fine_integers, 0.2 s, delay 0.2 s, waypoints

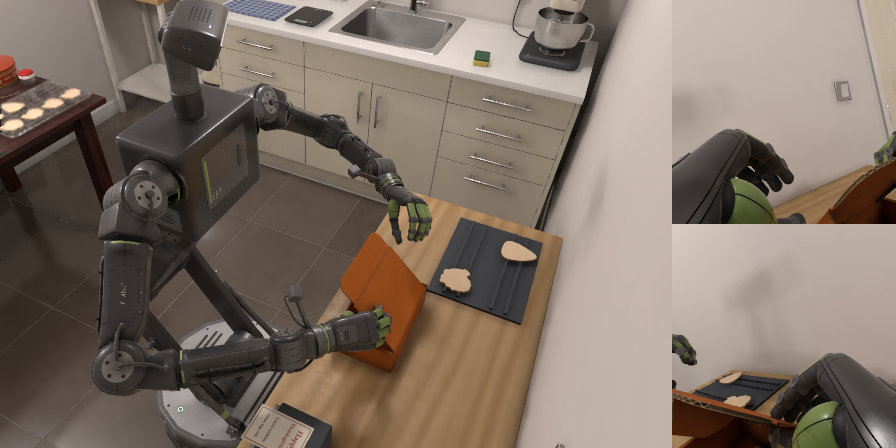R 512 -91 132, 5 86 -51, 90 18 39, 6, tips 14 36 123, 20 54 123, 4 60 124, -12 63 122, -27 61 110. L 507 115 178, 36 -72 -59, -71 19 -68, 29, tips 15 -25 124, 21 -69 125, 4 -69 125, -13 -69 121, -27 -71 110. Base. Camera 724 -776 1012, -30 68 -66, 90 43 3
51232,-9097,13233,-12983,-19771,-11737,569,1400,3622,12322,2040,5376,12330,407,6006,12410,-1209,6260,12192,-2684,6126,10953,50665,11466,17811,13737,-23851,14047,2914,1476,-2491,12445,2058,-6882,12545,380,-6927,12542,-1257,-6942,12110,-2725,-7139,10961,0,0,0

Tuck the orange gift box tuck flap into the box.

51061,-8959,12589,-13141,-19425,-11455,0,2048,5410,11623,2086,5069,12216,409,5652,12288,-1215,5824,12084,-2907,5736,10884,50723,11005,19067,14531,-24138,14101,2976,1487,-2469,12472,2061,-6871,12546,376,-6951,12545,-1260,-6934,12114,-2732,-7154,10962,30,54,-2
